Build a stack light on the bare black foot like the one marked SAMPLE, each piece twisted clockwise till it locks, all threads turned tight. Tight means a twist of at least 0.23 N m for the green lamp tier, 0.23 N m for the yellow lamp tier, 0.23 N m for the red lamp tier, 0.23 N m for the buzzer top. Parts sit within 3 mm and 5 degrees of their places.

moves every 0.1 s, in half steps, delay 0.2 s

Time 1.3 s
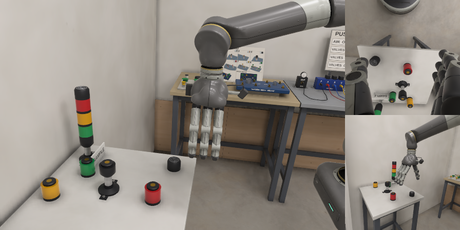C523 R529588425500600500484500401152t500408676i530590678m500590678r470590678e626499423

hold
B504500500
B515500500
B529500500
B541500500
B551500500
B556500500
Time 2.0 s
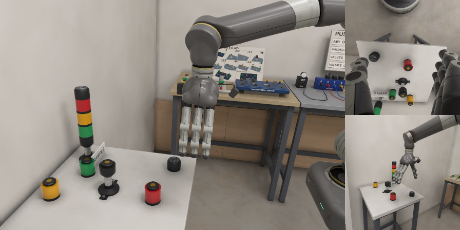C523 R520588427500600500484500401152t500408676i530590678m500590678r470590678e619499424

B559500501
B557500501
B551500500
B542500500
B530500500
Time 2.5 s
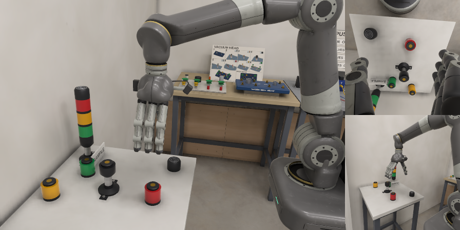C523 R489588432500600500484500401152t500408676i530590678m500590678r470590678e589499429

B516500500
hold
hold
hold
hold
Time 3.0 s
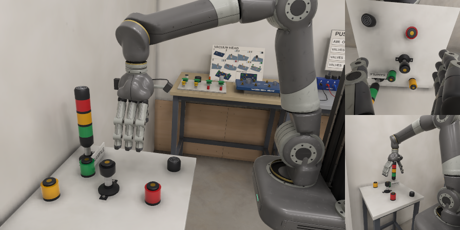C523 R479588433500600500484500401152t500408676i530590678m500590678r470590678e575499431

R481502510500508500500t500504500i500496500m500496500r500496500
R460504519500518502500t500512500i500488500m500488500r500488500
R440516529500528502500
R428526534501534502500t500510499i500490499m500490499r500490499
R426536536501536502500t500508499i500490499m500490499r500490499
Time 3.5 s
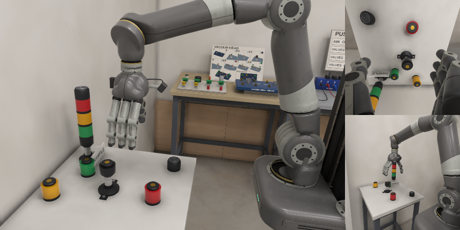C523 R472589436499600500475500403142t500416677i530581679m500581679r470581679e571500432

R428546534501536504500t500507500i500489500m500489500r500489500
R430552535503536505500t500506500i500488500m500488500r500488500
R432554533503538505500t500507500i500487500m500487500r500487500
R435558532503538505500t500507499i500488500m500488500r500488500
R435560530503536505500t500508499i500488500m500488500r500488500
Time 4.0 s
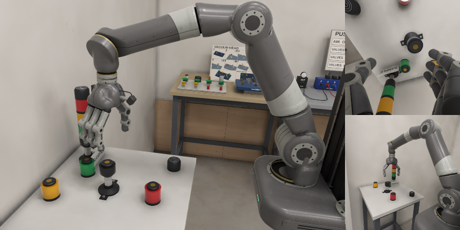C523 R452600446498600502443501418114t500427676i530564678m500564678r470564678e552509435

R436560528503536505500t500509499i500489500m500489500r500489500
R438556528501536504500t500510500i500495500m500495500r500495500
R449544525501528504500t500511500i500496500m500496500r500496500
R463532518503520503500t500511500
R479516509503512503500t500499500i500499500m500499500r500499500
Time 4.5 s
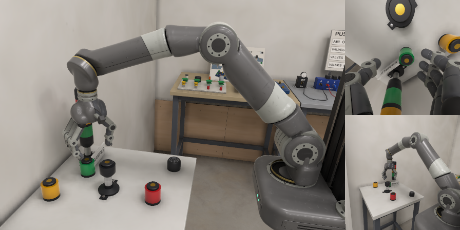C523 R435616454497600505418501443087t500439676i530550678m500550678r470550678e533523437

Rt500505500i500495500m500495500r500495500
Ri500499500m500499500r500499500
hold
R500502500t500501500
R500510500t500509500i500496500m500496500r500496500
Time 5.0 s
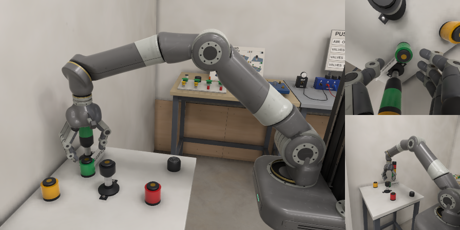C523 R431619455497600506414500449076t500447676i530546678m500546678r470546678e528528437

R500522500t500503500i500501500m500501500r500501500
R500538498t500506500i500498500m500498500r500498500
R500546498t500499500i500502500m500502500r500502500
R500546500
R500542500
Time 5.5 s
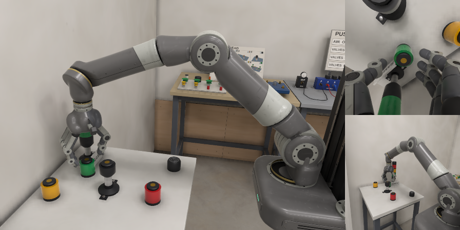C523 R431626455497600506414500449070t500453676i530546678m500546678r470545678e528529437

R500532500
R502522500
R502510500498500501500
R500502500
hold
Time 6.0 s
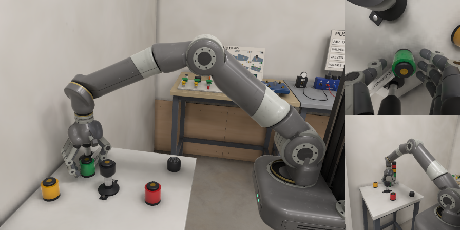C523 R431635455497600506414500449072t500451676i530547678m500547678r470547678e525532438

hold
Rt500508500i500492500m500492500r500492500
Rt500512500i500488500m500488500r500488500
Rt500512500i500488500m500488500r500488500
Rt500512500i500488500m500488500r500488500
Rt500512500i500488500m500488500r500488500
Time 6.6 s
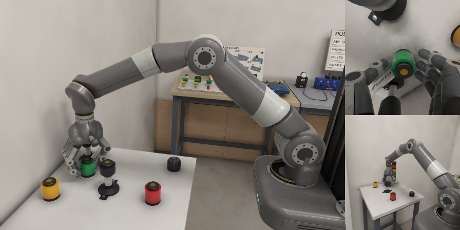C523 R431635455496600505414499448061t500457676i530541678m500541678r470541678e525531438

Rt500499500i500488500m500501500r500488500
Ri500488500m500501499r500488500
Rt500507498i500499499m500494498r500499499
Rt500519495i500498498m500488498r500498498
Rt500527492i500494497m500484497r500494497
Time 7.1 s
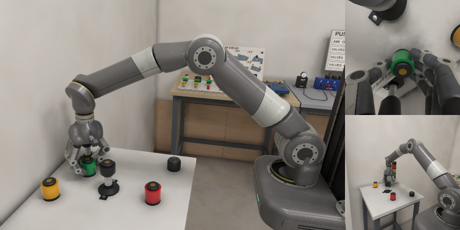C523 R431635455496600505414499448050t500462676i530523678m500536679r470523678e526531438

Rt500527491i500492497m500481496r500492497
Ri500491497m500476494r500492497
Rm500475494
Rr500493498
hold
R500490500500498500500
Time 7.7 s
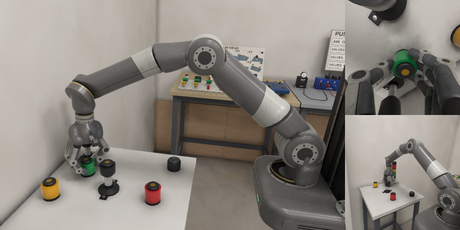C523 R431635455496600505414499448045t500469675i530521676m500538679r470520676e526531438

R500472500500496500500
R505448495500488500500
R515426487500476500500
R526412479500468502500
R533410473498466501500
R539418464498466501500
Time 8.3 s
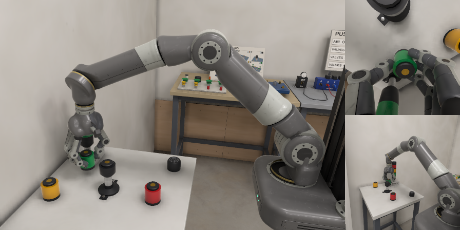C523 R432624454495600505420499440045t500469675i530520676m500538679r470519676e530527438

R546426455498466501500
R555440449498466500500
R563464445496466499500
R557488450496472499500
R542504461499478498500
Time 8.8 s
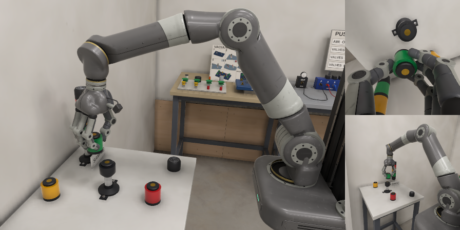C523 R444602443491600501444496417045t500469675i530520676m500538679r470519676e547512436

R524510475499486498500
R511508490
hold
R500498500
hold
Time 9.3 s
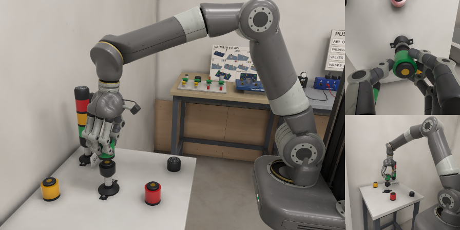C523 R454602434492600498460495408045t500469675i530520676m500538679r470519676e555507435

hold
R500510500
R500520502499500498500
R500524502t500523492m500474493
R500524500
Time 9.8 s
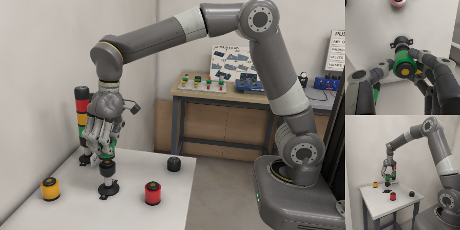C523 R454603434492600498460495409045t500469675i530520676m500538679r470519676e555507435

R500518498
R500514500
R500512500
R500508500
R500504500
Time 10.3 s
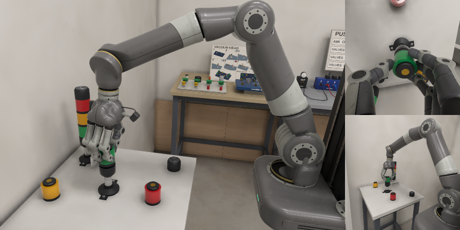C523 R454609434493600497460495409045t500469675i530520676m500538679r470519676e553508435

hold
hold
R500504500500512500500
R500504500500526500500
R502504499500542500500
R502504499500558500500
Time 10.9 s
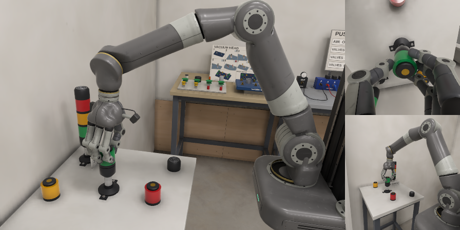C523 R454609434493600497456495410045t500469675i530520676m500538679r470519676e553508435

R502506499500572500500
R501506496500582500500
R501506496500586500500
R501506496500586500500
R499506496498584500500
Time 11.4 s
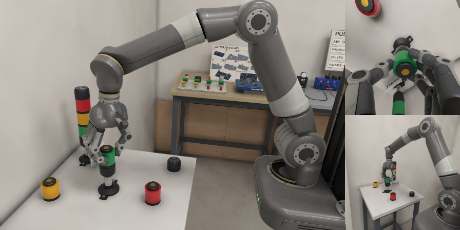C523 R455610434493600502414495449045t500469675i530520676m500538679r470519676e553508431

R499506496498578500500
R499506498500566500500
R499506498500554500500
R499506498500540500500
R498506500500528500500
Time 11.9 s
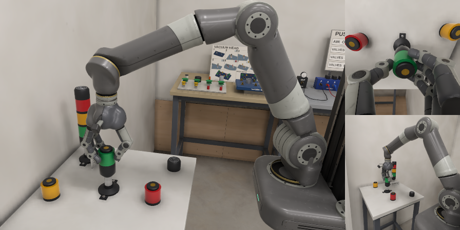C523 R455610433496600506402495521045t500469675i530520676m500538679r470519676e551509426

R498504500500520500500
R498504500500514500500
hold
hold
Rt500517495i500495498m500480495r500495498
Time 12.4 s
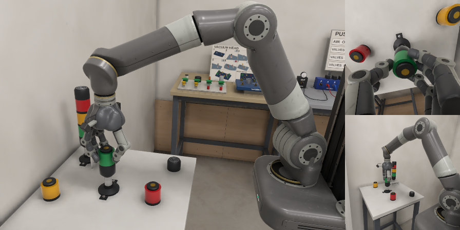C523 R455610433497600507410495544045t500469675i530519676m500538679r470519676e550510424

Rt500506499i500498500m500493499r500498500
R498502500t500499500i500501500m500501500r500501500
Rt500498500i500502500m500502500r500502500
R500502500t500497500i500504500m500503500r500504500
Rt500497500i500505500m500504500r500505500
Rt500487500i500517501m500510499r500517501
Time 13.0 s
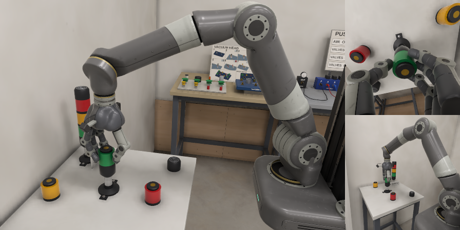C523 R455610433497600507411495545050t500466675i530520676m500540679r470520676e550510424

R500500500500502500500t500485500i500523502m500512499r500523502
Rt500488500i500522501m500507499r500522501
Ri500512500m500500499r500512500
R500498500i500504500m500496500r500505500
R500482500r500501500
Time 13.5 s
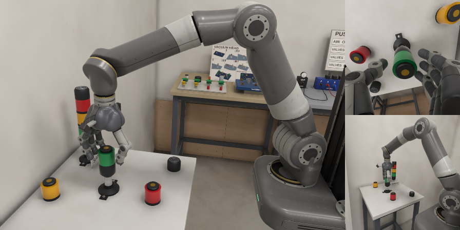C523 R455610433497600507411495546075t500453676i530545678m500551678r470545678e550510424

R500462500500498500500
R498450500500490500500
R494448499500480498500
R484450498500472498500
R476456496500466498500
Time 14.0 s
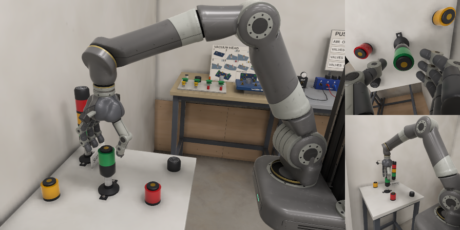C523 R454601432497600507409494541072t500451676i530547678m500547678r470547678e552509424

R466466494500464498500
R459474492500464498500
R455482491500464498500
R452488493500464500500
R451496490500464500500
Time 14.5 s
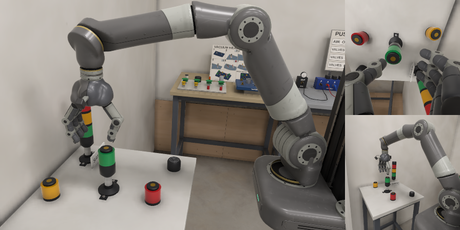C523 R446591431497600506400496509072t500451676i530547678m500547678r470547678e548511425

R451504490500464498500
R451512490500464498500
R452518493500464500500
R454522493500464500500
R457526492500466500500
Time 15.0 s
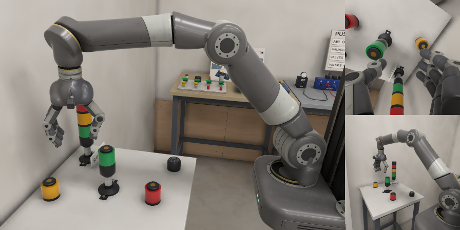C523 R432592428496600505404498473072t500451676i530547678m500547678r470547678e535521426

R461532493502464500500
R465534494501464502500
R466536494500464502500
R468540494500464500500
R470542495502464500500
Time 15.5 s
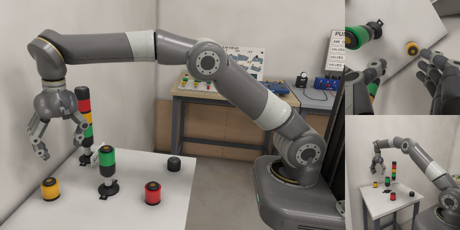C523 R421600426495600504419498442072t500451676i530547678m500547678r470547678e524532427

R475542494502464500500
R477544494502464500500
R478546497502466500500
R482544498500468502500
R486538499500470502500
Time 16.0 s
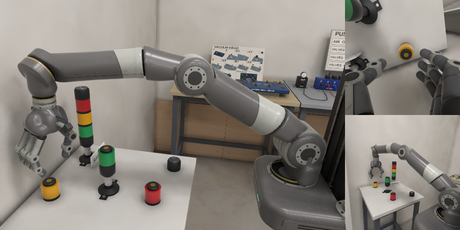C523 R414612424495600504444500417072t500451676i530547678m500547678r470547678e516543427

R492522500500482500500
R496506499
hold
hold
R500512500
